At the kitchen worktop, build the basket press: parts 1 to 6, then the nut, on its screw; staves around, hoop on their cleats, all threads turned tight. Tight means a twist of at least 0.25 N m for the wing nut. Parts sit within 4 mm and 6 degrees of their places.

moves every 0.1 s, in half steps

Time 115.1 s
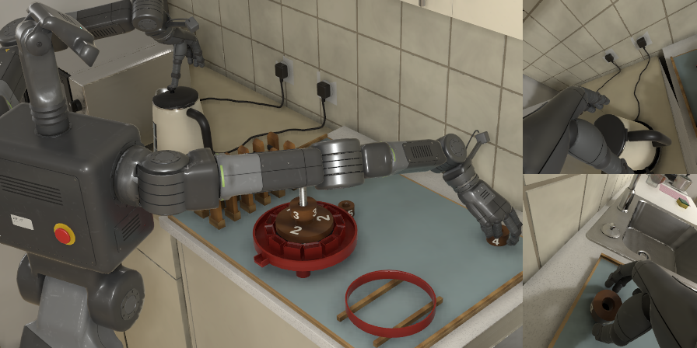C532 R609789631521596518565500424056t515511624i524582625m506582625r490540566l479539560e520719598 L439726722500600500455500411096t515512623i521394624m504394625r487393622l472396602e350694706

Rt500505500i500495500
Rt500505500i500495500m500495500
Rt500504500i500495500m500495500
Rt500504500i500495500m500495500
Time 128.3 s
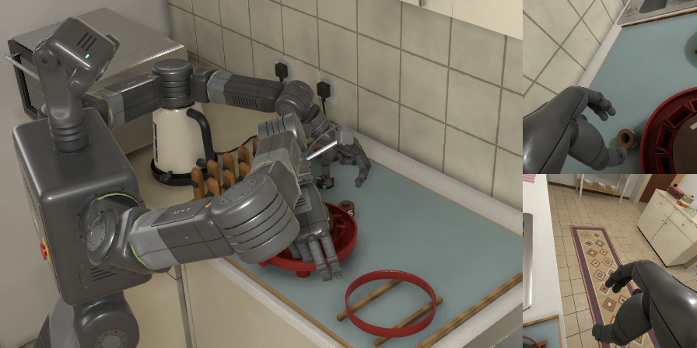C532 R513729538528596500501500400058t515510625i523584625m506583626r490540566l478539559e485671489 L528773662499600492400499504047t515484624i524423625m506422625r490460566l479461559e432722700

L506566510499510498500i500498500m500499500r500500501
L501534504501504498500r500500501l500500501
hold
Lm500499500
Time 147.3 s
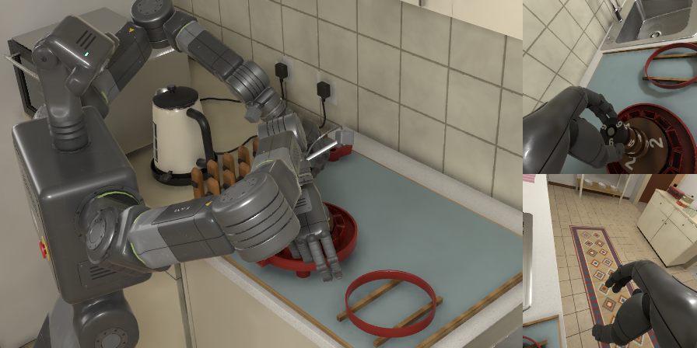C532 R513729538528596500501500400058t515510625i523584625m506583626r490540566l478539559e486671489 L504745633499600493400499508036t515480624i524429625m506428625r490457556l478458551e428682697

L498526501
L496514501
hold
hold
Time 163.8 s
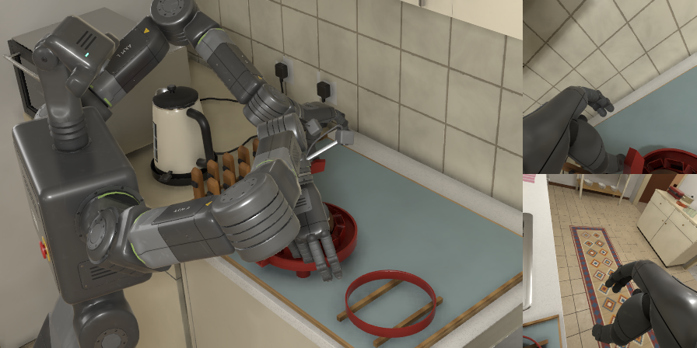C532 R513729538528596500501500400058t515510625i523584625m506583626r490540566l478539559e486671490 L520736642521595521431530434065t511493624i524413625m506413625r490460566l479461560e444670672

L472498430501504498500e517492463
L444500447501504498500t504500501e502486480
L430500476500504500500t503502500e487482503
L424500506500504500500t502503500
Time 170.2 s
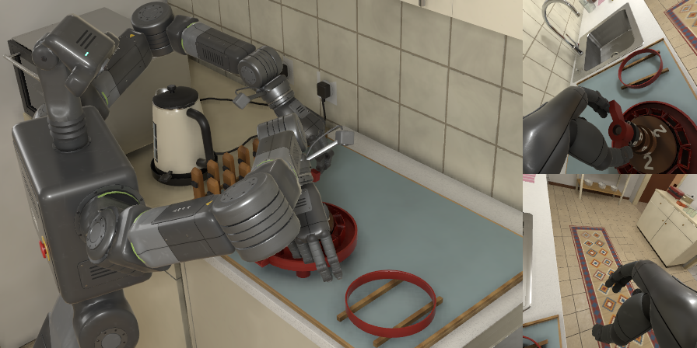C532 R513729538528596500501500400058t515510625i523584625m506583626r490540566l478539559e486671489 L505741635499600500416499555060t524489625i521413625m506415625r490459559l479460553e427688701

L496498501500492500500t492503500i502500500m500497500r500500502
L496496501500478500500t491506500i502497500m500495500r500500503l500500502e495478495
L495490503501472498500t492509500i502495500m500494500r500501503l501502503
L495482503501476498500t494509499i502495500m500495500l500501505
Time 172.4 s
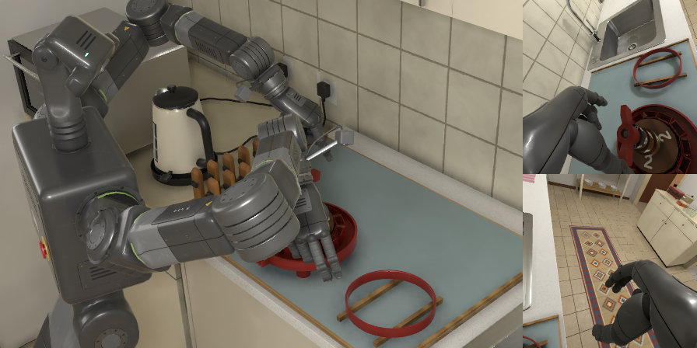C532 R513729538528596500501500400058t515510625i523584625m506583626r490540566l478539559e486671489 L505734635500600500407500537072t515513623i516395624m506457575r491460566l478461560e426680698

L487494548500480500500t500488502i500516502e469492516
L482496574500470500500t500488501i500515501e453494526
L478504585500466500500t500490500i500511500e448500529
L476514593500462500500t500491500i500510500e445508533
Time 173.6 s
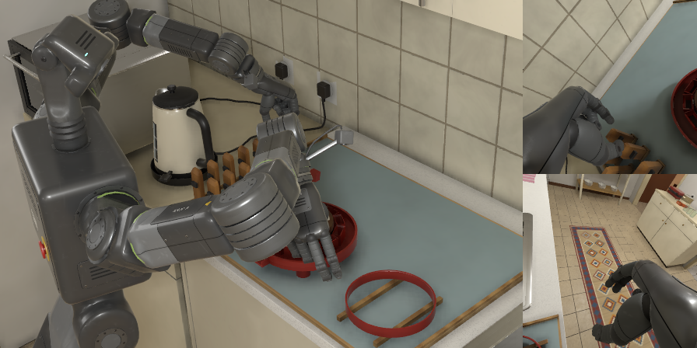C532 R513729538528596500501500400058t515510625i523584625m506583626r490540566l478539559e486671489 L493745684500600500406500467015t515475624i515434625m506457574r491460566l479461560e400687712

L479528592500460500500t500497500i499500500m500499500r499500500l501500500e470514510
L479534590502462501500t500493499i500504499m500500499r499500500l500500499e476520510
L479542583502466501500t500502501i499494501m500500501r500500501l500500501e481522509
L484548566502474501500t500501501
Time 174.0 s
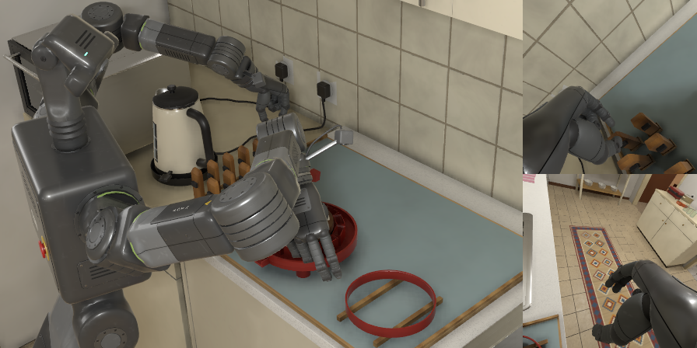C532 R513729538528596500501500400058t515510625i523584625m506583626r490540566l478539559e486671489 L489752702499600500418499443008t515470624i516439624m506456573r490460565l479461559e395691714

L488546542500482500500r500500501
L495528517
hold
L501498498502500499500
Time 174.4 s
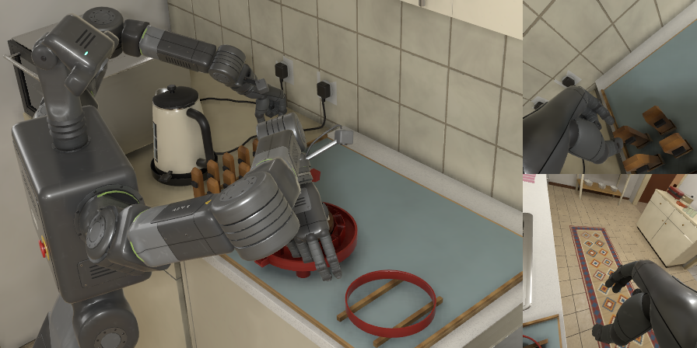C532 R513729538528596500501500400058t515510625i523584625m506583626r490540566l478539559e486671489 L488758708499600499423499437012t515472625i515435625m506457574r490460566l479461560e394694715

hold
hold
hold
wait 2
L501498498
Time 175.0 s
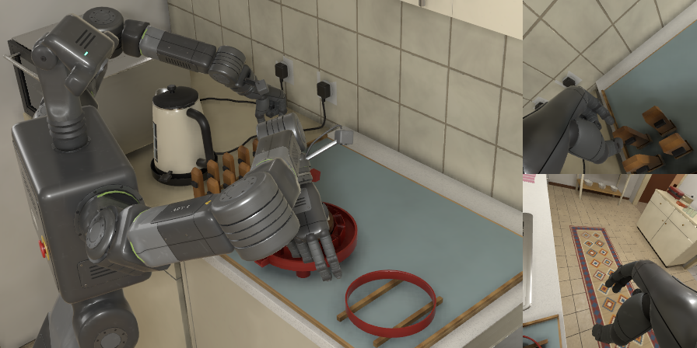C532 R513729538528596500501500400058t515510625i523584625m506583626r490540566l478539559e486671490 L488759708500600500423500437012t515472625i515435625m506457574r490460566l479461560e394694715

hold
hold
L499498498
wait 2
L499512498
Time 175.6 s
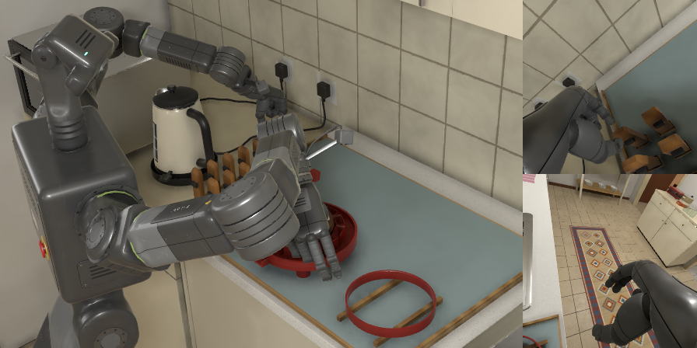C532 R513729538528596500501500400058t515510625i523584625m506583626r490540566l478539559e486671490 L488759708500600500423500437012t515472625i515435625m506457574r490460566l479461560e394694715

L499528498
L499538498
L500532500
L498520499500498500500
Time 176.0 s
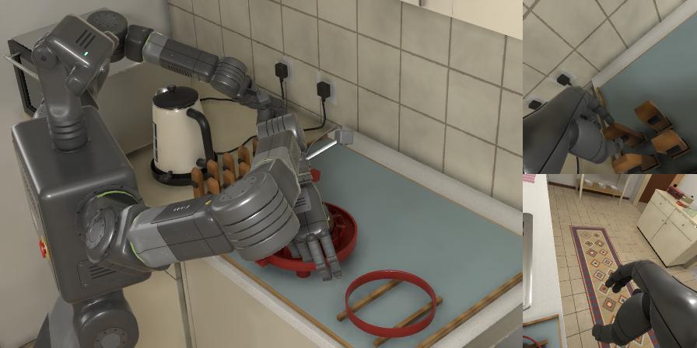C532 R513729538528596500501500400058t515510625i523584625m506583626r490540566l478539559e486671489 L488766708500600500423500437012t515472625i515435625m506457574r490460566l479461560e396696715

hold
hold
hold
Lt500493500i500503501
hold
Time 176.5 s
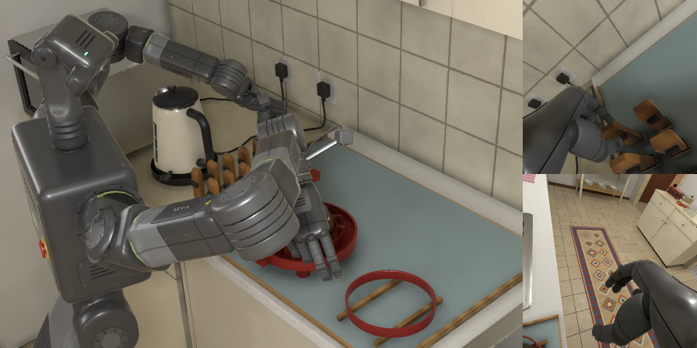C532 R513729538528596500501500400058t515510625i523584625m506583626r490540566l478539559e486671489 L488766708500600500423500436008t515469625i515435626m506457574r490460566l479461560e396697715

Lt500494500i501505500
Lt500495500i501507500
Lt500495500i501507500
Lt500499500i500504500
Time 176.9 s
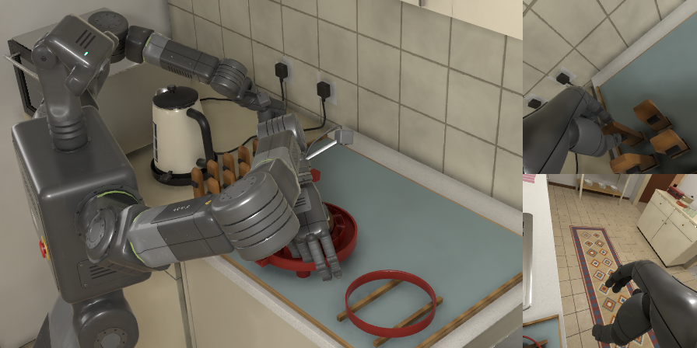C532 R513729538528596500501500400058t515510625i523584625m506583626r490540566l478539559e486671489 L488766708500600500423500436001t515465625i516441627m506457574r490460566l479461560e396697715

Lt500494498i500506498m500500499r500500499l500500499
Lt501488495i502511495m500500497r500500497l500500498
Lt501483494i502514494l501500497
Lm500500497r500500497
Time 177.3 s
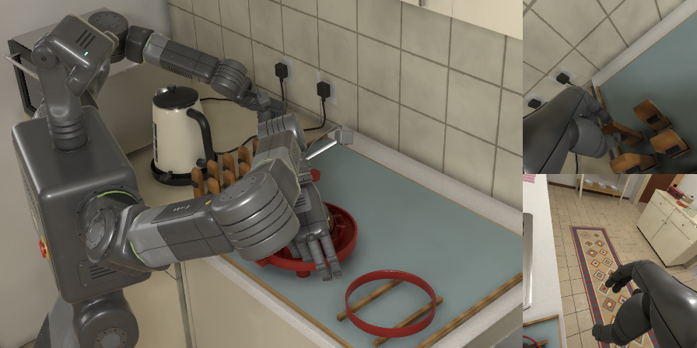C532 R513729538528596500501500400058t515510625i523584625m506583626r490540566l478539559e486671489 L488766708500600500423500436000t515464624i516442625m506456572r490460563l479461557e396697715

L500486500m500500497r500500497l501499497
L500464500t502485495m500500497r500500497
L501444498m500500497r500500497l500500498e490476497
L499432496500502500500m500500497r500499497l500500498e488474497
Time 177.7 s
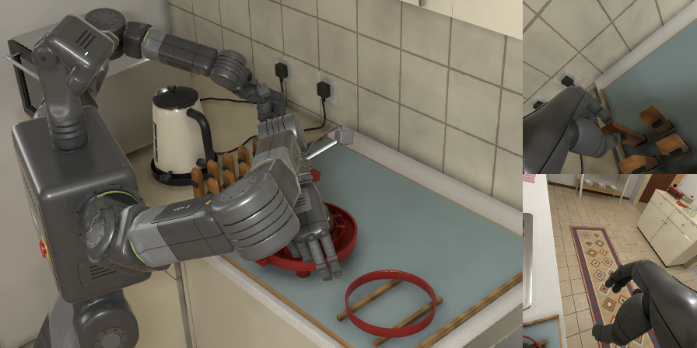C532 R513729538528596500501500400058t515510625i523584625m506583626r490540566l478539559e486671489 L488759708500600500423500436000t515463624i516442625m506456568r490460560l479460554e395695715

L500418492500510500500e485470496
L504400487500520500500m500500497r500499498l500499498e483470495
L508396477500530500500e487470494
L510406472500536500500m500500497r500499498l500499498e493474494
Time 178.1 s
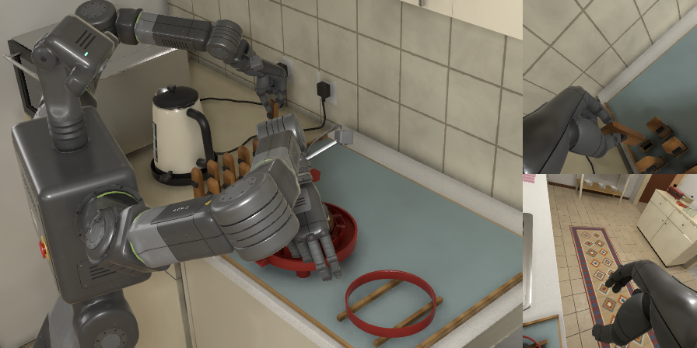C532 R513729538528596500501500400058t515510625i523584625m506583626r490540566l478539559e486671489 L490741705500600500414500448000t515463624i516442625m506456565r490459558l478460552e392689714

L511424468500540500500
L511440468500542500500
L511458468500542500500m500499499r499499499l500499499
L512472470500540500500
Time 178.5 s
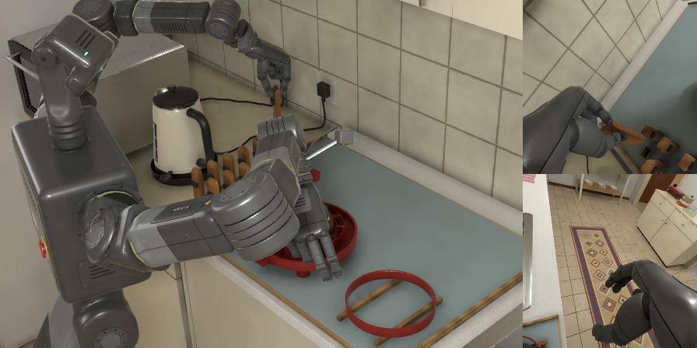C532 R513729538528596500501500400058t515510625i523584625m506583626r490540566l478539559e486671490 L492730699500600500403500474000t515463624i516442625m506455563r490458556l478458551e392686713

L511484470500540500500
L511490470500542500500
L511496468500542500500
L511498468500542500500
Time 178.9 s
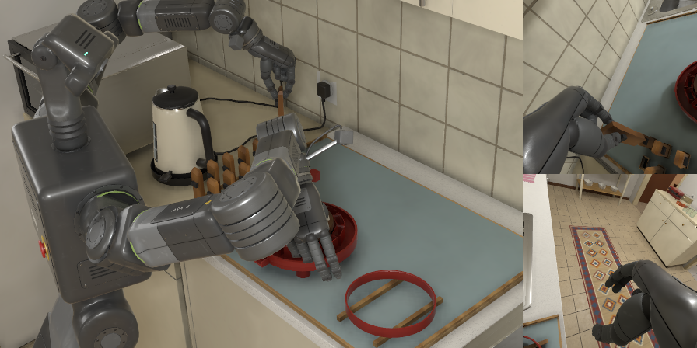C532 R513729538528596500501500400058t515510625i523584625m506583626r490540566l478539559e486671490 L495728692500600501400500503000t515463624i516442625m506455563r490458556l478458551e395687713

L511500468498540499500e517506499
L511502470498540499500e519504497
L511504470500540500500e524506496
L511506470500542500500e526508497
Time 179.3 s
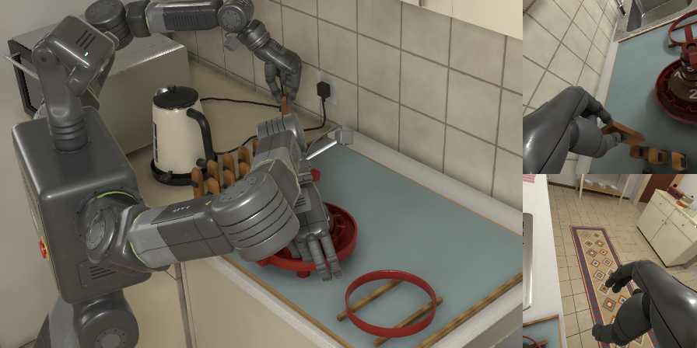C532 R513729538528596500501500400058t515510625i523584625m506583626r490540566l478539559e486671489 L497729686500600500405500531000t515463624i516442625m506455563r490458556l478458551e399688712

L511508470500542500500
L511506470500542500500
L511508468500540500500
L511506468500540500500
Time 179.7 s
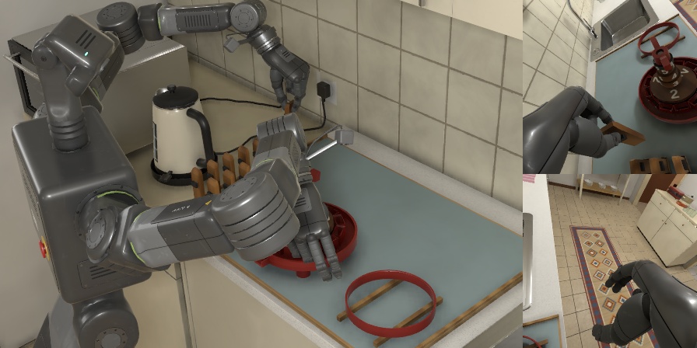C532 R513729538528596500501500400058t515510625i523584625m506583626r490540566l478539559e486671489 L500731680500600500417500556000t515463624i516442625m506455563r490458556l478458551e405691711

L509508469500540500500
L509506469500542500500
L511508470498542499500
L511506468498542499500
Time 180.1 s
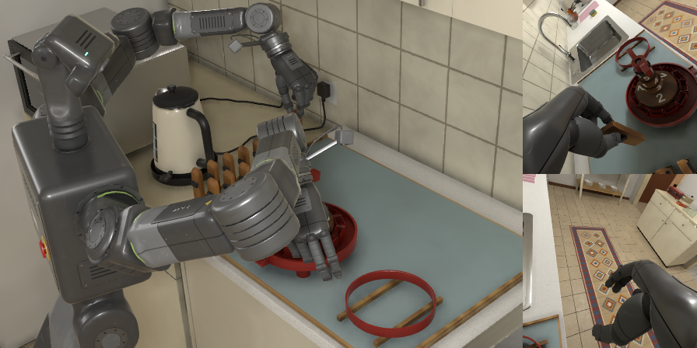C532 R513729538528596500501500400058t515510625i523584625m506583626r490540566l478539559e486671489 L502733674500600500437500577000t515463624i516442625m506455563r490458556l478458551e413694709

L511508468500540500500e543506481
L511506468501540498500e543502479
L509506469501540498500
L509506469500542500500
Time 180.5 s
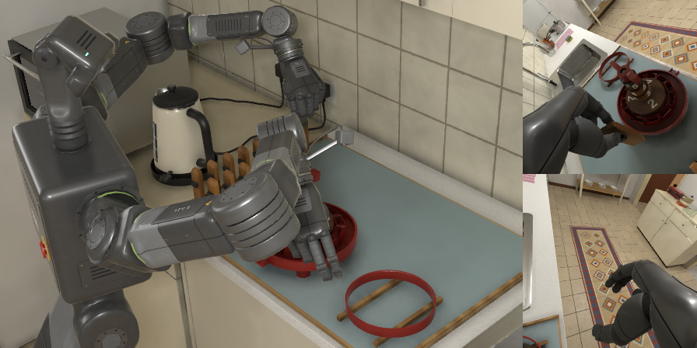C532 R513729538528596500501500400058t515510625i523584625m506583626r490540566l478539559e486671489 L505735668500600500461500592000t515463624i516442625m506455563r490458556l478458551e422695706

L511508470500542500500
L511508470500540500500
L511508470500540500500
L509508469500542500500
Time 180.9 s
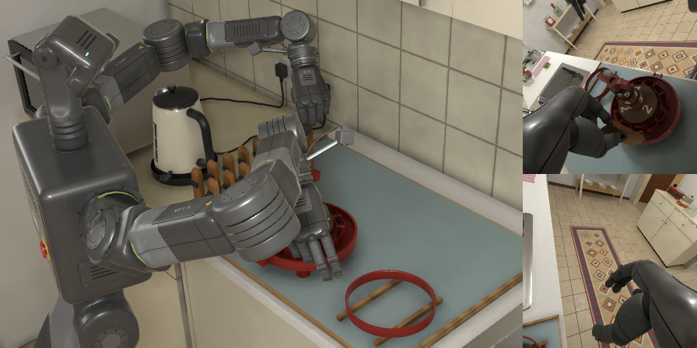C532 R513729538528596500501500400058t515510625i523584625m506583626r490540566l478539559e486671489 L508737662500600500488500599000t515463624i516442625m506455563r490458556l478458551e432697700

L509508469500542500500e551502458
L509506469500540500500
L511510470502540501500
L511516470500540500500
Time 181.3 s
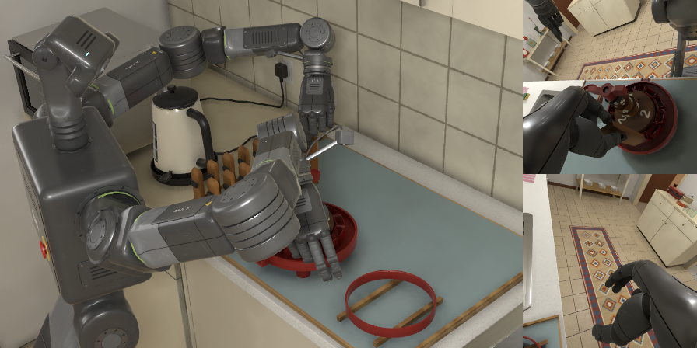C532 R513729538528596500501500400058t515510625i523584625m506583626r490540566l478539559e486671489 L510739656500600500517500599000t515463624i516442625m506455563r490458556l478458551e442698691

L508526473500536500500
L506538479501530498500
L501536488501520498500
L499520496
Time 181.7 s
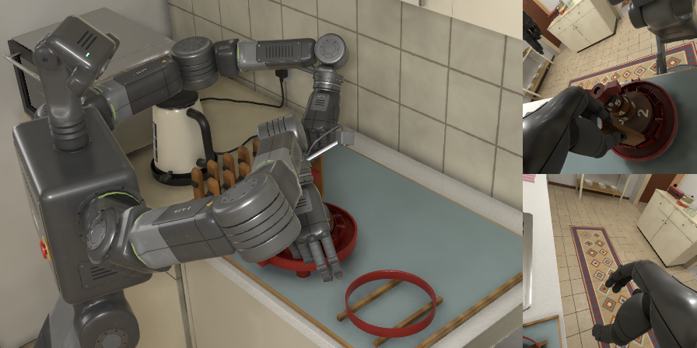C532 R513729538528596500501500400058t515510625i523584625m506583626r490540566l478539559e485671489 L512746652501600500535500594000t515463624i516442625m506455563r490458556l478458551e448702684

hold
hold
hold
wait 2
L495498503
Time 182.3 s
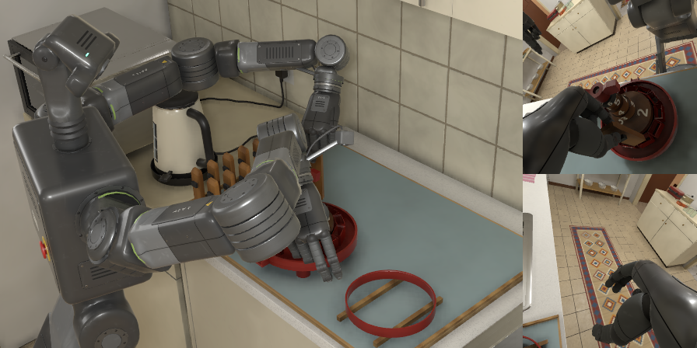C532 R513729538528596500501500400058t515510625i523584625m506583626r490540566l478539559e485671489 L512746652501600500535500594000t515463624i516442625m506455563r490458556l478458551e448703684

hold
hold
hold
L494508500500498500500
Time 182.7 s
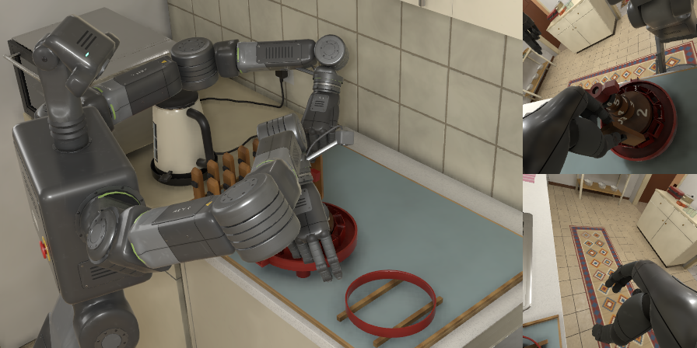C532 R513729538528596500501500400058t515510625i523584625m506583626r490540566l478539559e485671489 L511746652501600500535500594000t515463624i516442625m506455563r490458556l478458551e448703685

L490516497499496502500
L490524499e496506507
L494524500
L498526501
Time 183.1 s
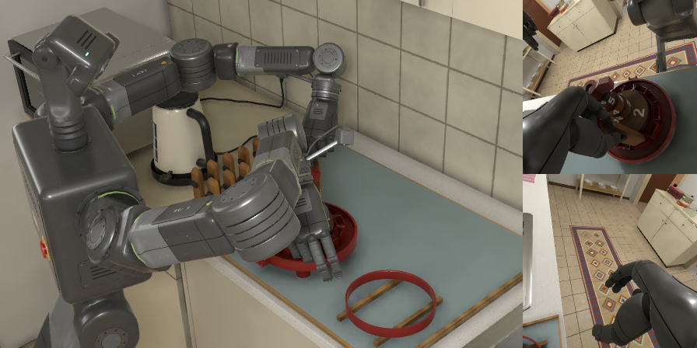C532 R513729538528596500501500400058t515510625i523584625m506583626r490540566l478539559e486671489 L510751652500600500533500594000t515463624i516442625m506455563r490458556l478458551e447704686

L498528499
L498530501
L498528501
L498518501
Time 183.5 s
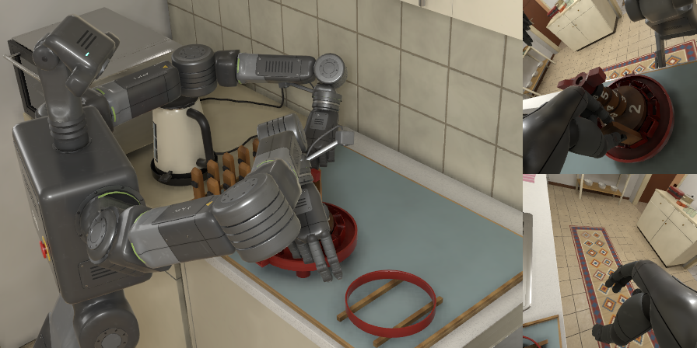C532 R513729538528596500501500400058t515510625i523584625m506583626r490540566l478539559e486671489 L510757652500600500533500594000t515463624i516442625m506455563r490458556l478458551e447708686

hold
L496498501501500498500
hold
hold
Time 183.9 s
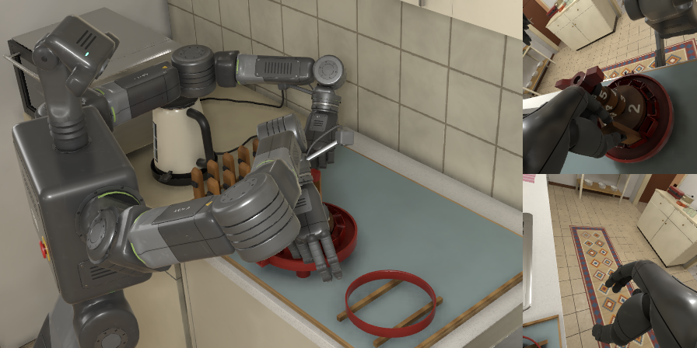C532 R513729538528596500501500400058t515510625i523584625m506583626r490540566l478539559e486671489 L510758652500600500533500594000t515463624i516442625m506455563r490458556l478458551e447708687

hold
Lt501492498i501507498
Lt499500500i500501500
L498500499t500501500i500499500
Lt500501500i500499500
Lt501502500i500498500
L498498501t500502500i499497500
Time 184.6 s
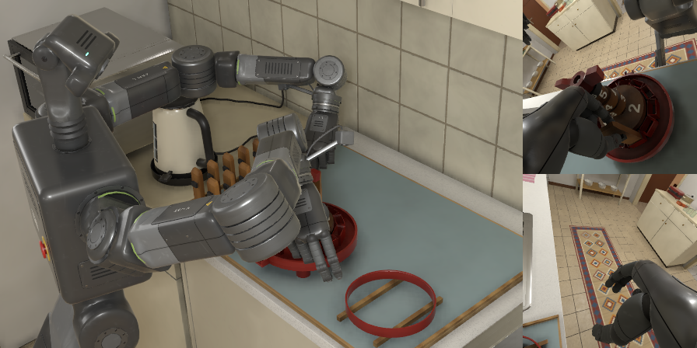C532 R513729538528596500501500400058t515510625i523584625m506583626r490540566l478539559e486671489 L510758652500600500533500594004t515466625i516439626m506455563r490458556l478458551e447708686

Lt500507499i499493499m500502503r500500503l500501503
Lt500506500i500495500m500502505r500501503
Li500497500m500501508r500502507l501502506
Lr500500504l501501503
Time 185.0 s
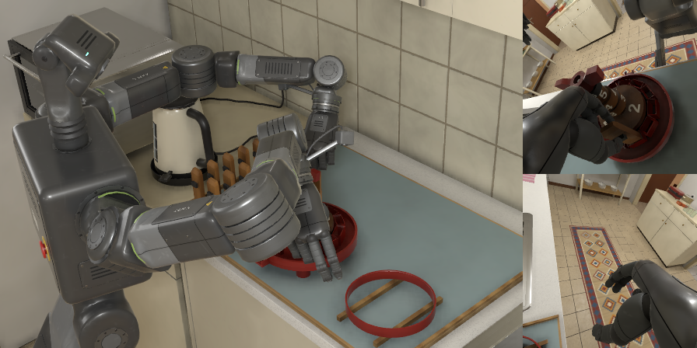C532 R513729538528596500501500400058t515510625i523584625m506583626r490540566l478539559e486671489 L510758652500600500533500594012t515472625i515434626m506457569r490459561l478460555e447708686

L495486503m500500504r500500504l501502503
L492466506500502500500m500500502l501501503
L476454518500506500500m500500502r500500502
L450454538500514500500m500500502r500500502e469476535
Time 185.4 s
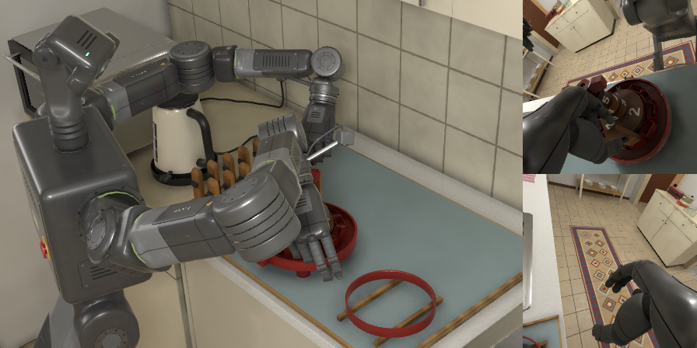C532 R513729538528596500501500400058t515510625i523584625m506583626r490540566l478539559e486671489 L508752654500600500536500593012t515473625i515434626m506457572r490459564l479461559e446706687

L425468554500520500500l500500501e452480553
L405486557500526500500m500499501e437488561
L393504549499530502500r500501501e427500563
L386508537499532502500
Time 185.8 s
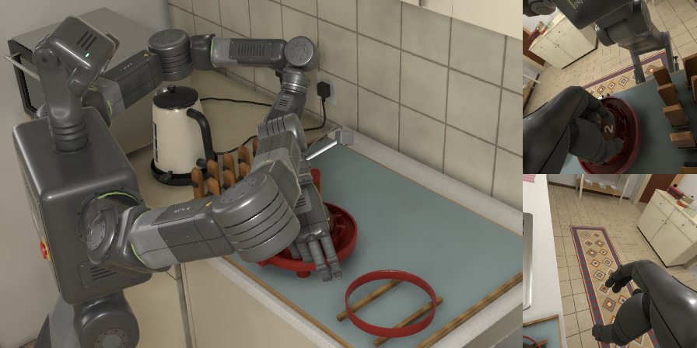C532 R513729538528596500501500400058t515510625i523584625m506583626r490540566l478539559e485671489 L489750664500600500552500585013t515473625i515434626m507456574r490460566l478461559e434703699

L382510521499532502500
L382510505499532502500
L383514488499532502500e429506538
L385518474499530502500e438502530
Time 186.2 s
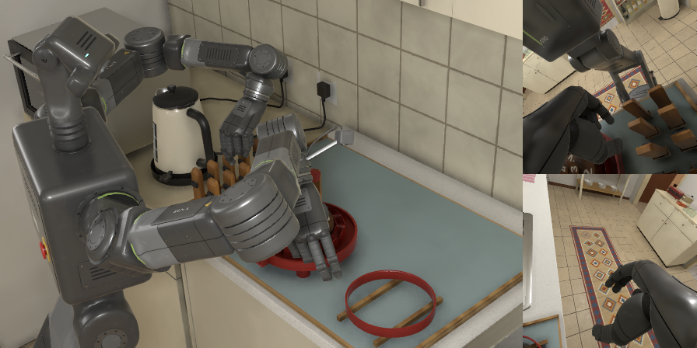C532 R513729538528596500501500400058t515510625i523584625m506583626r490540566l478539559e485671489 L466752664500600500569500572013t515473625i515434626m507456574r490460566l478461559e418705709

L402532471499524502500
L428548474499518502500
L459558482499510502500
L482554491500506500500
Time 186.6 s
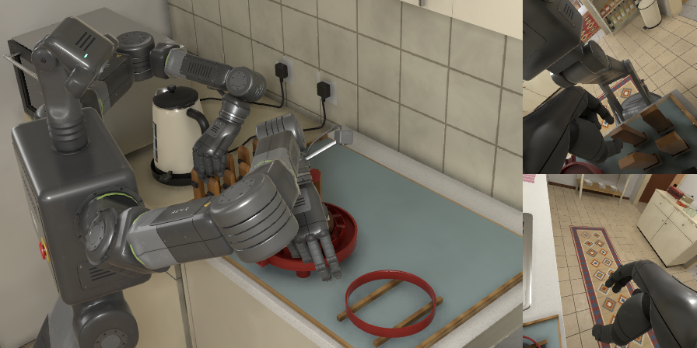C532 R513729538528596500501500400058t515510625i523584625m506583626r490540566l478539559e485671489 L454762660500600500577500564013t515473625i515434626m507456574r490460566l478461559e411708712

L495538496
L498518499
hold
L498498499
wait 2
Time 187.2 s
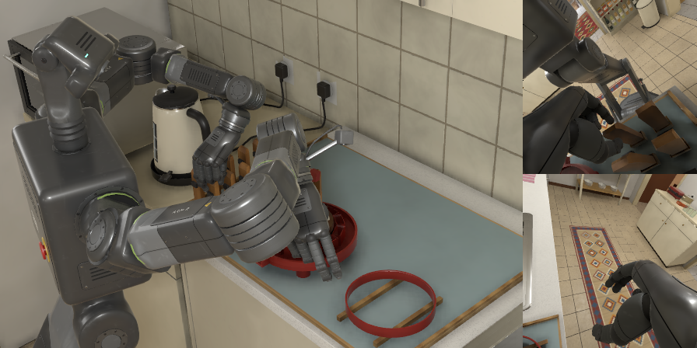C532 R513729538528596500501500400058t515510625i523584625m506583626r490540566l478539559e485671489 L454766659500600500577500563013t515473625i515434626m507456574r490460566l478461559e411711712

hold
hold
L499500498
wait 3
Lt500494500i500505500
hold
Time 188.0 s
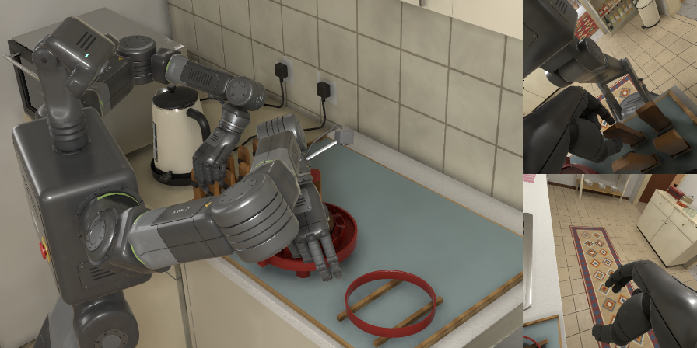C532 R513729538528596500501500400058t515510625i523584625m506583626r490540566l478539559e485671489 L454766659500600500577500563009t515470625i515436626m507456574r490460566l478461559e411711712

Lt500494500i500506500
Lt500494500i501506500
Lt500494500i501506500
Lt500496500
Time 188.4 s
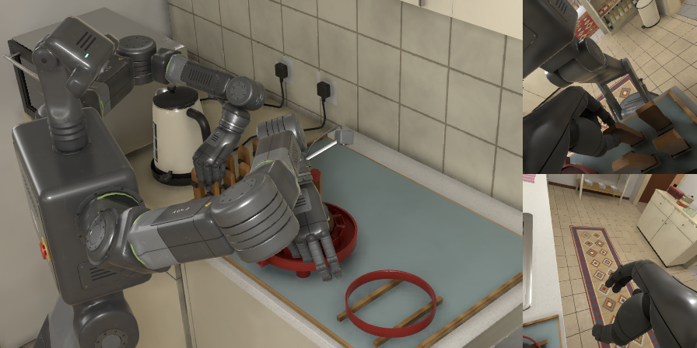C532 R513729538528596500501500400058t515510625i523584625m506583626r490540566l478539559e485671489 L454766659500600500577500563001t515465625i516441626m507456574r490460566l478461559e411711712

Lt501494498i501506498
Lt501489495i502511495m500500497r500500497l501499498
Lt501485494i502515494
Lm500500497r500500497l501500497
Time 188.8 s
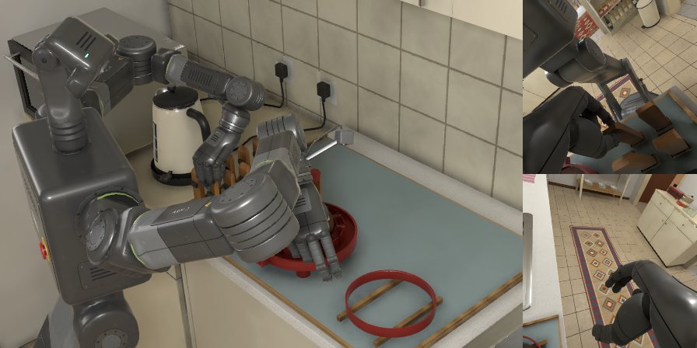C532 R513729538528596500501500400058t515510625i523584625m506583626r490540566l478539559e485671489 L454766659500600500577500563000t515464624i516442625m507456571r490460563l479460557e411711712

L500486500m500500497r500500497l501500497
L500464500t502485495m500500497
L500444500500498500500m500500497r500500497l500500498e498474501
L501432498500496500500m500500497r500499497l500500498e498468499
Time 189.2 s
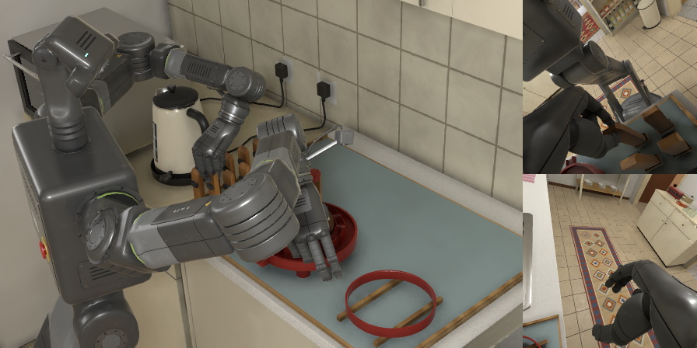C532 R513729538528596500501500400058t515510625i523584625m506583626r490540566l478539559e485671489 L454758659500600500577500564000t515464624i516442625m507456568r490460560l479461554e411709712

L506432493500488500500e501470498
L514440485500474500500m500500497r500499497l500499498e501478498
L522450479500464500500e501480498
L525456478500458500500m500500497r500499498e501482498
